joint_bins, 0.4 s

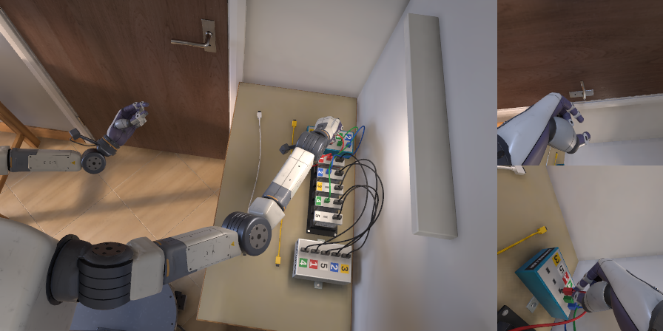R joints 36 47 -11 44 34 -32 -35, 631 -716 897, 11 -60 -80, 99 7 9, 0, tips 16 40 124, 18 51 126, 6 45 63, -10 43 56, -22 42 51. L joints 50 16 -95 80 -76 -50 -109, 580 -116 1009, 28 -83 47, -95 -18 26, 10, tips 15 -29 125, 16 -64 125, 6 -43 74, -10 -40 66, -22 -39 60. Torso joints 770. Base. Camera 3 -466 2000, 40 1 -91, 12 -99 4

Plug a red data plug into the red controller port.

129 127 127 125 129 130 126 0 128 128 128 128 128 128 128 128 128 128 128 128 128 128 128 128 128 128 128 128 128 128 27 128 128 128 128 128 128 128 128 128 128 128 128 128 128 128 128 128 128 128
